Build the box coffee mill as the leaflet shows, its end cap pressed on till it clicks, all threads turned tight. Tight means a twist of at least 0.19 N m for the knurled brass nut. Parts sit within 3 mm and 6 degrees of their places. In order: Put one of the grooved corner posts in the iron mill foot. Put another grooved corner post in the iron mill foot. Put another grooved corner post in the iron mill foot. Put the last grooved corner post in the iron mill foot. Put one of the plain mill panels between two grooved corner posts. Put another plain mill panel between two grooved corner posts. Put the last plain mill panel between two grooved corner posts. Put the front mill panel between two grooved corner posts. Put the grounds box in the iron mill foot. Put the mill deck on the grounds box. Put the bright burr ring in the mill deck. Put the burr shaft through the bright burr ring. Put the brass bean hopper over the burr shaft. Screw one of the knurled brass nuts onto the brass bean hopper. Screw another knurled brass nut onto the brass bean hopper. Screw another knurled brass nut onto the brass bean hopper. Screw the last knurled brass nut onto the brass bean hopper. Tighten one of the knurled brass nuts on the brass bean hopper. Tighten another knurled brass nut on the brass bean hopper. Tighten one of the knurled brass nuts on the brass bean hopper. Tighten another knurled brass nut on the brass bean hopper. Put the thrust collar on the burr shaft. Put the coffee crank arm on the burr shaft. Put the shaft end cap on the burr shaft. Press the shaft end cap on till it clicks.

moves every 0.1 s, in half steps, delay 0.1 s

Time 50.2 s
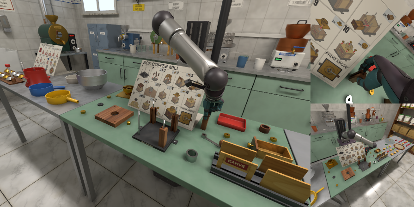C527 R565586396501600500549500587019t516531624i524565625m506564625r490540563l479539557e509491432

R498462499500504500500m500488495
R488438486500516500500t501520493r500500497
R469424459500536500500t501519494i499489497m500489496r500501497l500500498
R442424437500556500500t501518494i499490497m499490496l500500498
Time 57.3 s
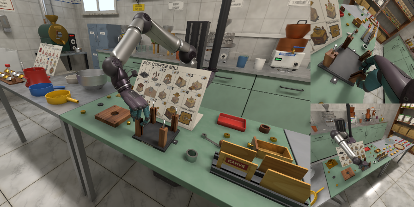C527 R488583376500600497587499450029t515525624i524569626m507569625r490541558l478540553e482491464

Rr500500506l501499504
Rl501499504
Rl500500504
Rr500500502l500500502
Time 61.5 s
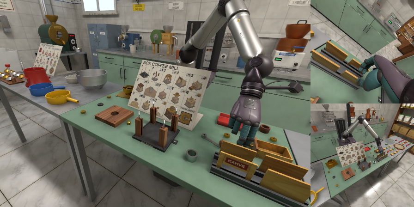C527 R575574342500600500451500413020t515529624i524564625m507564625r490540566l478539560e581469439

hold
hold
R497498503
hold
R497496503
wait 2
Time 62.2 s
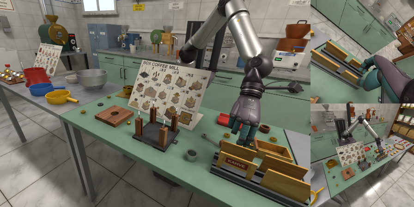C527 R575574342500600500451500413020t515529624i524564625m507564625r490540566l478539560e580469439

hold
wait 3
R501520504
R501540504
R501556504
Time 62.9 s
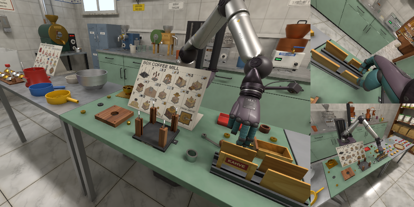C527 R575577342500600500451500413020t515529624i524564625m507564625r490540566l478539560e582471438

R499554504
R499536504498500499500
hold
hold
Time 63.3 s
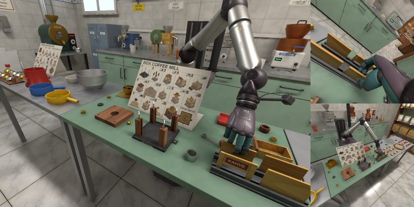C527 R575585342500600500451500413020t515529624i524564625m507564625r490540566l478539560e584475435

hold
Rt500505500i500496500m500495500
hold
Ri500496500
Rt500504500i500496500m500495500
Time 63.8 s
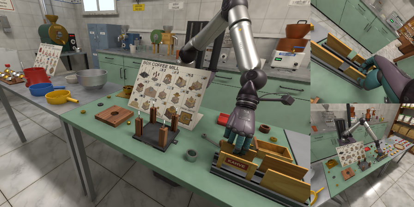C527 R575585342500600500451500413012t515533624i524561625m507560625r490540566l478539560e584475435

Rt500503500i500496500
Rt500503500i500496500
Rt501507498i499497499m500497498r500500499l501500499
Rt502515495i498493498m499493497r500500497l501500497
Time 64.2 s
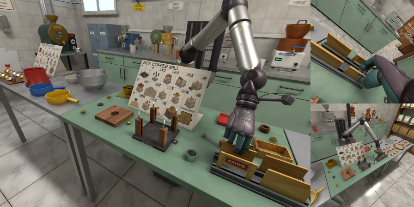C527 R575585342500600500451500413005t515536624i524557625m507556625r490540566l478539560e584475435

Rt502518493i498492497m499491496
Rt501515495m499492497r500500497
Rt501513495r500500497l501501497
Rt501512496i499495498m500493497r500500497
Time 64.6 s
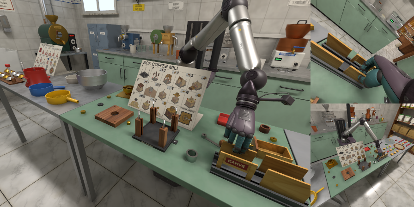C527 R575585342500600500451500413001t515539624i523555625m506555625r490540563l479539557e584475435

Rt501510496m500494497r500500497
Rt501509497i499496499m500495498r500500497l500500498
Rl501498500
Rt501509497l501498500
hold
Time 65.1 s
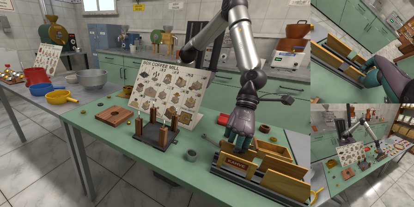C527 R575585342500600500451500413002t515538624i523555625m507555625r490540559l480538554e584475435

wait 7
R499480502
R499460502500502500500
R497444503500506500500
R494442506501514498500
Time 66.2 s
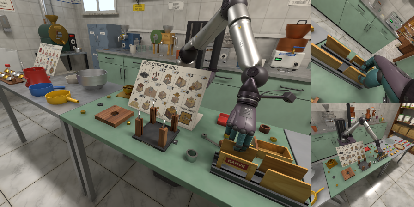C527 R575579342500600500450500413002t515538624i523555625m507555625r490540559l480538554e583472437

R486444512501522498500
R476446517500532500500
R455442528500544500500
R435438538500558500500
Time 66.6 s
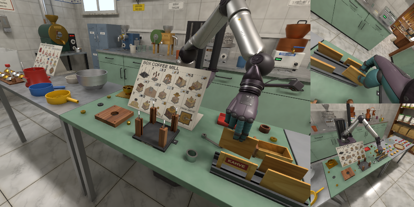C527 R571570345500600500436500423002t515538624i523555625m507555625r490540559l480538554e583468441

R417434549500568500500
R407436554500572500500
R404440558502574501500
R401446559502576501500
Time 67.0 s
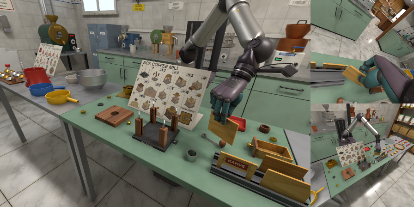C527 R556559353501600499410500456002t515538624i523555625m507555625r490540559l480538554e583464446

R399448560502576501500
R396452561502576501500
R396454561502576501500
R397460559502574501500
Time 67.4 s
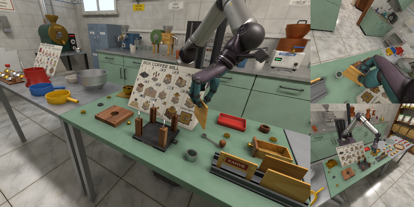C527 R538551363500600500400500500002t515538624i523555625m507555625r490540559l480538554e580463446

R407470554500566500500
R419480550500558500500
R435494540502546501500
R450510532502538501500
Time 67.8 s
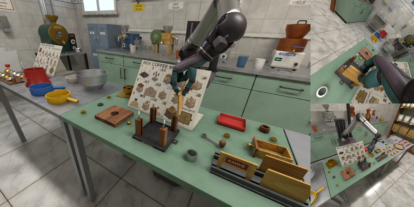C527 R524547372500600499407501536002t515538624i523555625m507555625r490540559l480538554e576463444

R465532523502528501500
R481550513500520500500
R491560508500512500500
R497560503
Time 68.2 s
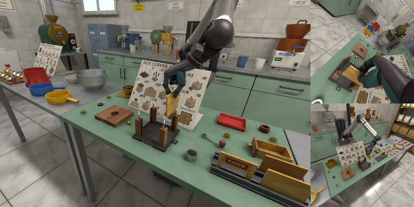C527 R520554374500600500413500549002t515538624i523555625m507555625r490540559l480538554e575467439

R499540504
hold
hold
R499498502
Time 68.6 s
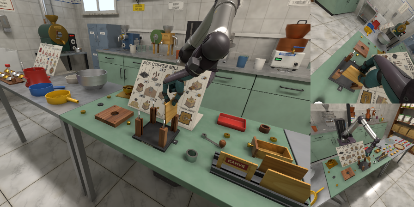C527 R519560375500600500413500550002t515538624i523555625m507555625r490540559l480538554e576469437

hold
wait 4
R502504501501496504500
R503508499503494509500
R504512499505492512500
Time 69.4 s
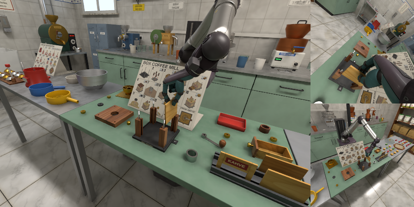C527 R519560374499600500413499549002t515538624i523555625m507555625r490540559l480538554e577470436

R503512499503494511500
R502514501
R499514502
R499510502
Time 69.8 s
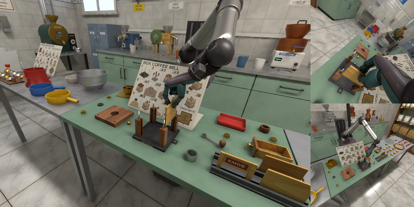C527 R520563374493600502412493546002t515538624i523555625m507555625r490540559l480538554e579472435

R499504502500500500500
hold
hold
R499522504e494508492
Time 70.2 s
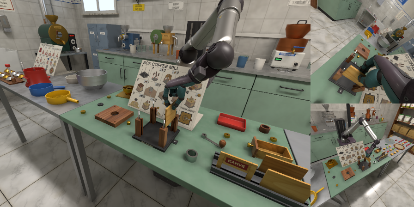C527 R520564374493600502412493546002t515538624i523555625m507555625r490540559l480538554e579473435

R499546504
R499570504
R499574502
R499570502
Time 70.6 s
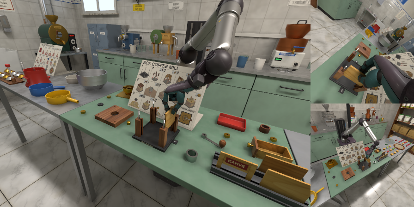C527 R520572374493600502412493546002t515538624i523555625m507555625r490540559l480538554e579477431

R499560504
R499546504
R501532504
hold
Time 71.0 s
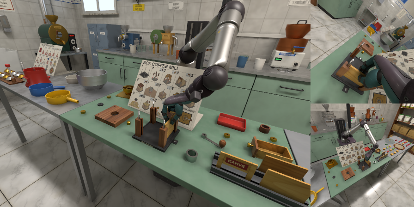C527 R520583374493600502412493546002t515538624i523555625m507555625r490540559l480538554e579482428

R499506502
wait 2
Rt500505498i500498499m500498499l499500500
Rt501500500i500500501m500500501l500500501
Rt500498500i500502500m500502500l501500500
Rt500496500i500504500m500504500l501500500
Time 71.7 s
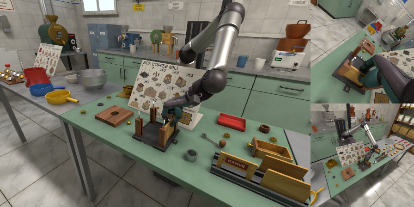C527 R520584374493600502412493546004t515538624i523556626m507556626r490540559l479538554e579482427

Rt500495500i500505499m500505499
Rm500505500r500500501
Ri500503500r500500503l500500502
Rr500500504
